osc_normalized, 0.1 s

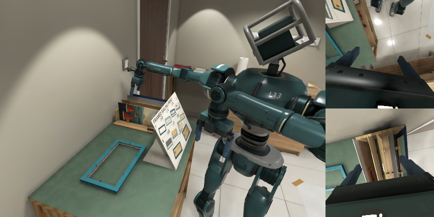R 153 -785 224, 12 -19 -97, -87 -50 -1, 110. L 351 -31 310, 0 0 -100, 0 100 0, 110. Base. Camera 894 251 744, -63 -63 -45, -73 68 6

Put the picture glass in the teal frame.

[-0.012, -0.005, -0.013, 0.000, 0.000, 0.000, -0.27, 0.000, 0.000, 0.000, 0.000, 0.000, 0.000, -1.00, 0.000, 0.000, 0.000]
